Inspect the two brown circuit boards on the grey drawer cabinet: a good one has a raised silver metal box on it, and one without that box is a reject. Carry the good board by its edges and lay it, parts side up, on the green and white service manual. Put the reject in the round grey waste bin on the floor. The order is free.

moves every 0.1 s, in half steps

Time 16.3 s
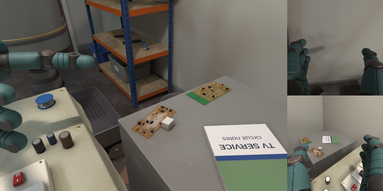C534 R460540324597514481482489402202t500381732i537616735m500616735r463616735e400421323 L542479571596518521527458413201t500620732i537383734m500383734r463383734e398414633

R497496500 L497496500
hold
R504496505504500502500t500506500i500494500m500494500r500494500
R512498511511498504500t500511500i500489500m500489500r500489500
R522498516519496507500t500511500i500489500m500489500r500489500 L497498503
R527496519529496512500t500509499i500489499m500489499r500489499
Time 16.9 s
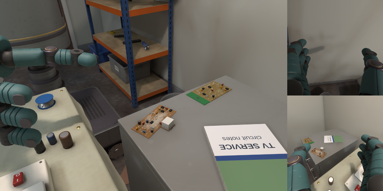C534 R463540326597518483483496401186t500391732i537606735m500606735r463606735e403418324 L542479571596518521527458413201t500620732i537383734m500383734r463383734e398414633

R531496521533496514500t500507499i500489499m500489499r500489499
R531496521534496515500t500506500i500489500m500489500r500489500
R527496519533496516500t500507500i500488500m500488500r500488500
R527494519533498516500t500508500i500487500m500487500r500487500
R526496517533500516500t500508500i500488500m500488500r500488500
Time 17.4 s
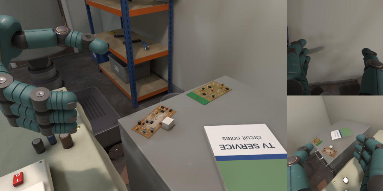C534 R471540331594535494484525405157t500402732i537587734m500587734r463587734e414403327 L542479571596518521527458413201t500620732i537383734m500383734r463383734e398414633

R524496516531502518500t500509499i500488500m500488500r500488500
R524496516531502518500t500509499i500488500m500488500r500488500
R523496514531504518500t500510500i500488500m500488500r500488500
R523498514531506518500t500511500i500488500m500488500r500488500
R523498514530506519500t500512500i500488500m500488500r500488500
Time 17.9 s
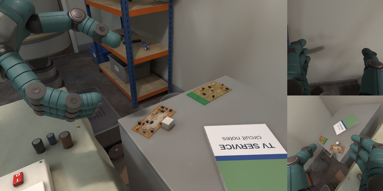C534 R477541336587549503475550417125t500415732i537569734m500569734r463569734e424390333 L541479571596518521527458413201t500620732i537383734m500383734r463383734e398414633

R523498514528508520500t500512500i500488500m500488500r500488500
R522498516528510520500t500511500i500488500m500488500r500488500
R520498514528512520500t500511500i500488500m500488500r500488500
R520498514527514522500t500512500i500488500m500488500r500488500
R522498513527514522500t500512500i500488500m500488500r500488500
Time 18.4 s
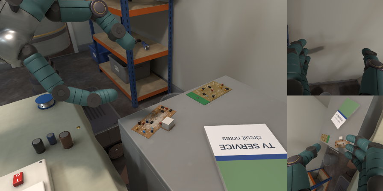C534 R483542340577563510456564437091t500432732i537550734m500550734r463550734e432379341 L541479571596518521527458413201t500620732i537383734m500383734r463383734e398414633

R522500513524516521500t500512500i500488500m500488500r500488500e522464528
R520502511524516521500t500512500i500488500m500488500r500488500
R520500514524518521500t500512500i500495500m500495500r500495500
R520500514521520521500t500512500i500495500m500495500r500495500
R522502516520520523500t500512500
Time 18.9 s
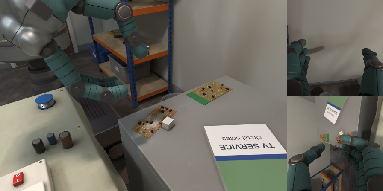C534 R489544344566574514435565461060t500449732i537537734m500537734r463537734e438371348 L541479571596518521527458413201t500620732i537383734m500383734r463383734e397414634

R520504514518522524500t500512500
R520504511518522524500t500501500
R520504514515524524500t500506498i500496499m500496499r500496499
R520504514514524522500t500503500i500499500m500499500r500499500
R520506517513526524500t500505500
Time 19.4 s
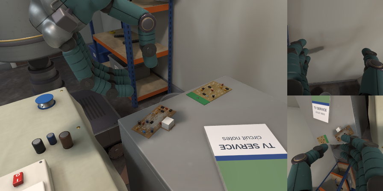C534 R495547347552584515417554488045t500459731i537533734m500533734r463533734e445365356 L541479571596519521527458413201t500620732i537383734m500383734r463383734e398414633

R519508513513526524500t500503501i500502501m500502501r500502501
R520508514510526523500t500505499i500498500m500498500r500498500
R520510514507528523500t500511496i500494498m500494498r500494498
R522512516507528523500t500501500i500501500m500501500r500501500
R520514514505528524500
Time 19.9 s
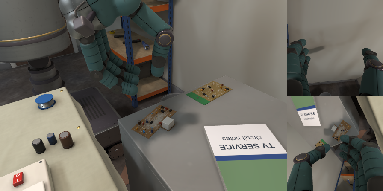C534 R500551351537592512407535515034t500468730i537530733m500530733r463530733e453363362 L541479571596519521527458413201t500620732i537383734m500383734r463383734e398414633

R519516513504530523500
R520518514501530523500
R517520514501528523500e569514551
R519520513498528523500e575518559
R515522511496528522500e583524571
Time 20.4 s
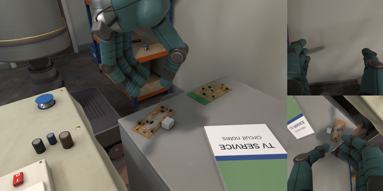C534 R504557354519598508410515541042t500464732i537534735m500534735r463534735e468366374 L542479571596519521527458413201t500620732i537383734m500383734r463383734e398414633

R516526512494528521500e591532583
R512532511496528522500e597544593
R514536509493530522500e599558602
R511540506491526521500e590564597
R509544508492514512500e563562560
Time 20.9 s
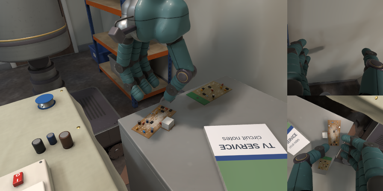C534 R508565356504600503421501561042t500464732i537534735m500534735r463534735e490377395 L541479571596519521527458413201t500620732i537383734m500383734r463383734e398414633

R504540507e535546525
R498522504497500500500e515524508
Re504508502 L496494501
L497496500
hold
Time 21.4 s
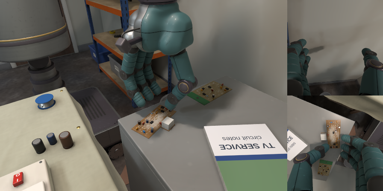C534 R509572357500600500423500564042t500464732i537534735m500534735r463534735e494383398 L541479572596518521527458413201t500620732i537383734m500383734r463383734e397414634

R498498501 L497498500
hold
R498494501
hold
hold
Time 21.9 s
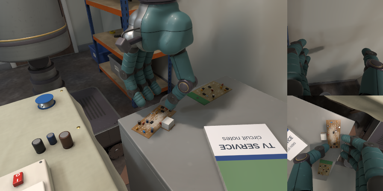C534 R509572357500600500423500564042t500464732i537534735m500534735r463534735e494383398 L541479571596518521527458413201t500620732i537383734m500383734r463383734e397414634

hold
R498512501
R500528503500502500500
R500536503
R498532501
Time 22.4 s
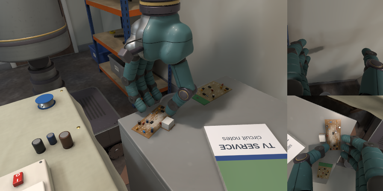C534 R510578357499600500424499564042t500464732i537534735m500534735r463534735e496387397 L541479571596519521527458413201t500620732i537383734m500383734r463383734e397414634

R497524500
R497518500
Rt500498501
R497510503
Rt500497501
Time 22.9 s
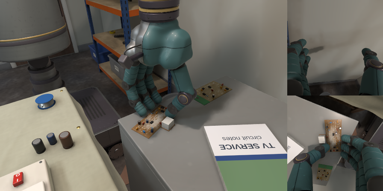C534 R510580357500600500423500564041t500465731i537534734m500534734r463534734e496390395 L541479572596518521527458413201t500620732i537383734m500383734r463383734e397414634

hold
Rt500500501i500498500m500498500r500498500
Rt500506501i500492500m500492500r500492500
Rt500510501i500488500m500489500r500489500
Rt500511500i500488500m500488500r500489500
Rt500501500i500499500m500499500r500501500
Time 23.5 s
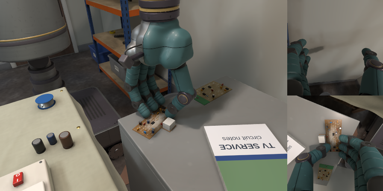C534 R510580357501600499424501564029t500469732i537525735m500526735r463526735e495389394 L541479571596518521527458413201t500620732i537383734m500383734r463383734e397414633

Rt500505498i500499499m500499499r500500499
Rt500508497i500498499m500498499r500499499
Rt500509497i500497499m500497499r500497499
hold
hold
R491500505
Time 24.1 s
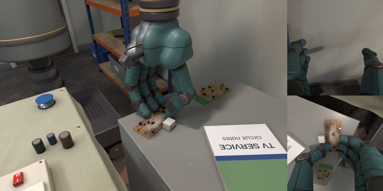C534 R510580357501600499424501564029t500468732i537525734m500526734r463526734e495390394 L541479571596518521527458413201t500620732i537383734m500383734r463383734e397414633

R491486505
R497462500
R508438491500498500500
R532436472501486502500
R553452451501472502500
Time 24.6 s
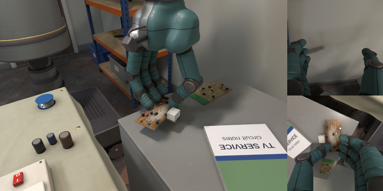C534 R514569353501600500419501559029t500469732i537526735m500526734r463526734e495383398 L541479572596518521527458413201t500620732i537383734m500383734r463383734e397414634

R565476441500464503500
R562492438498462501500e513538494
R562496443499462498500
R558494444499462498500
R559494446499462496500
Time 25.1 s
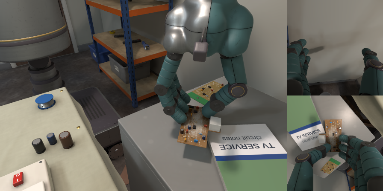C534 R531568338498600501404498528029t500469732i537526735m500526734r463526734e498392397 L541479571596519521527458413201t500620732i537383734m500383734r463383734e397414634

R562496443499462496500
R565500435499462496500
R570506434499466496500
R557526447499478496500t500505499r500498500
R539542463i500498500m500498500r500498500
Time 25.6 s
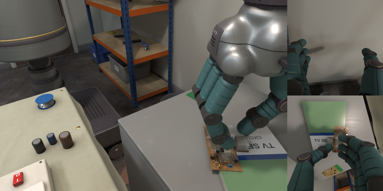C534 R547572323497600502400497500018t500477729i537523734m500523733r463523733e498409389 L541479571596519521527458413201t500620732i537383734m500383734r463383734e397413634

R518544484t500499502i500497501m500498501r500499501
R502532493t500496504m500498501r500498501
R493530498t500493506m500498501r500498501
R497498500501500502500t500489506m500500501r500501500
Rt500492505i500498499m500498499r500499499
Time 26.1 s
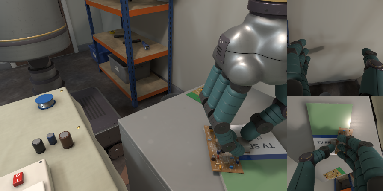C534 R550572322500600501400500499011t500482729i537520735m500521735r463522734e498413387 L541479571596519521527458413201t500620732i537383734m500383734r463383734e397414634

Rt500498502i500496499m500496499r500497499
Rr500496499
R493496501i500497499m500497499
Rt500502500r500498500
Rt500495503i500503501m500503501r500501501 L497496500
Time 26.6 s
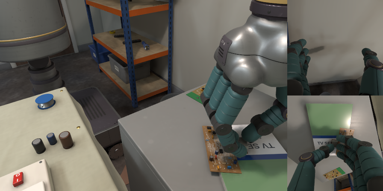C534 R550573322499600501400499500006t500483729i537516733m500517733r463518733e498414387 L541479572596519521527458413201t500620732i537383734m500383734r463383734e397414634

Rt500493503m500503501
R498498501t500492503 L497496500
Rt500493503r500501501
R497496503t500492502i500505500m500504500r500504500
R493486504t500487501i500510500m500510500r500510500
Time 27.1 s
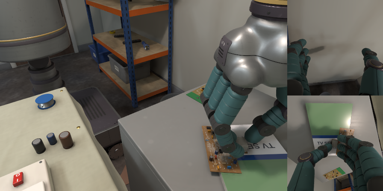C534 R549573322499600501400499500020t500473733i537521734m500521734r463521734e498414387 L541479571596519521527458413201t500620732i537383734m500383734r463383734e397414634

R488478508500502500500t500486499i500514500m500514500r500514500
R478476517500506500500t500491499
R468480528497512500500t500497499
R464488532497516500500
R465492530497516500500i500501500
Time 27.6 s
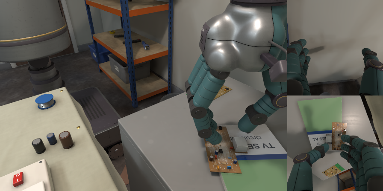C534 R543570327500600500400500509043t500463732i537534734m500534734r463534734e498404391 L541479571596518521527458413201t500620732i537383734m500383734r463383734e397414634

R470496523500514500500
R479498518501508502500
R488498508
hold
hold
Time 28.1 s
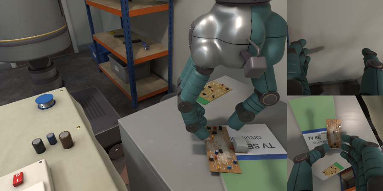C534 R540570330500600500401500514043t500463732i537534734m500534734r463534734e498400393 L541479571596518521527458413201t500620732i537383734m500383734r463383734e397414634

hold
hold
hold
R496494501
hold
R497494500
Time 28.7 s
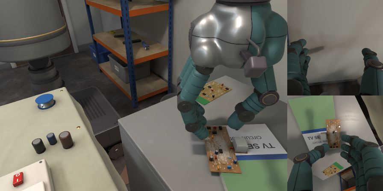C534 R539570330500600500401500514043t500463732i537534734m500534734r463534734e498400393 L541479571596518521527458413201t500620732i537383734m500383734r463383734e397414634

R498494501500502500500
hold
hold
R497504500
R496516498500498500500
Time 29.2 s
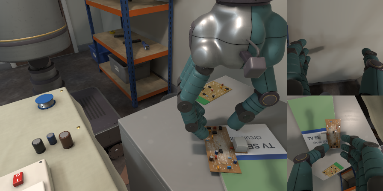C534 R539571330499600500401499515043t500463732i537534734m500534734r463534734e498401393 L541479571596519521527458413201t500620732i537383734m500383734r463383734e397414634

R496524498
R497524500
R496520501
R496514501
R497508500
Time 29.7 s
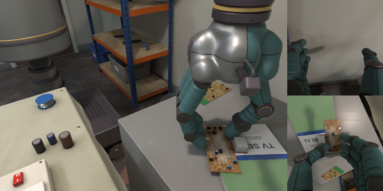C534 R539577330500600500401500514042t500463732i537534734m500534734r463534734e499406392 L541479571596519521527458413201t500620732i537383734m500383734r463383734e397414634

R498502501
hold
hold
Rt500502500i500497500m500497500r500497500
Rt500508500i500491500m500492500r500491500
Rt500511500i500488500m500489500r500488500
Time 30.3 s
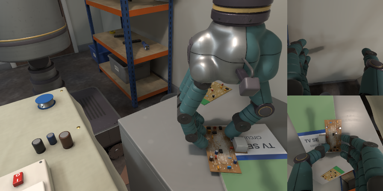C534 R540577330500600500401500514038t500465732i537531735m500531734r463531735e499406391 L541479571596518521527458413201t500620732i537383734m500383734r463383734e397414634

Rt500511500i500489500m500489500r500489500
Rt500504500i500495500m500495500r500495500
Rt500502499i500499499m500499499r500498499
Rt500506497i500498498m500499498r500497498
Rt500509497i500496498m500497498r500496498
Rt500509497
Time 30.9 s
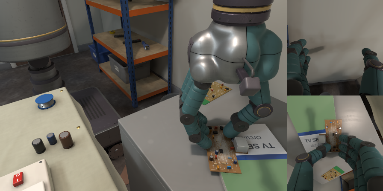C534 R540577330500600500401500514029t500469732i537526735m500526734r463526735e499406391 L541479571596518521527458413201t500620732i537383734m500383734r463383734e397414634

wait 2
R496492501
R497482500
R508472491498496501500
R518470481500492500500
R529478472500490500500
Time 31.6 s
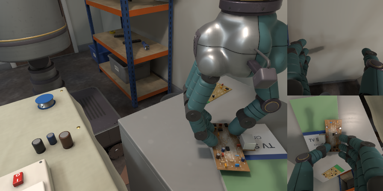C534 R542572328500600500401500511029t500469732i537526735m500526734r463526735e499405391 L541479571596519521527458413201t500620732i537383734m500383734r463383734e397414634

R535492464500488500500
R535506467500488500500
R528514471499490498500
R515518484
R506516495
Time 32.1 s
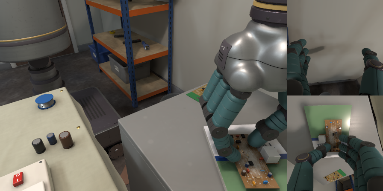C534 R550576321499600500400499503029t500469732i537526735m500526734r463526735e499416388 L541479571596519521527458413201t500620732i537383734m500383734r463383734e397413634

R500510500
R497500500
hold
R497498500500500500500
hold
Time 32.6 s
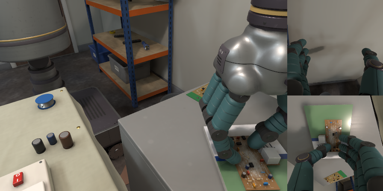C534 R550577321500600500400500502028t500470732i537526735m500526734r463526735e499416387 L541479571596519521527458413201t500620732i537383734m500383734r463383734e397414634

hold
hold
Rt500505499i500498499m500499500r500498499
Rt500499500i500503499m500503500r500503499
Rt500495500i500506499m500506500r500506499
Rt500494500i500507500m500506500r500507500
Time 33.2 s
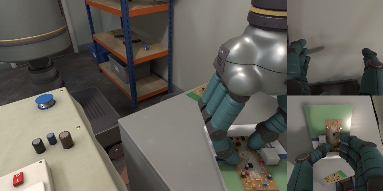C534 R550577321500600500400500502032t500469731i537530734m500530734r463529734e499416387 L541479571596519521527458413201t500620732i537383734m500383734r463383734e397414634

Ri500504500r500505500
R498498501t500495501r500502500
Rt500495501
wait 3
R498484501t500489501i500507500m500507500r500506500
R498468504t500483501i500512500m500512500r500511500
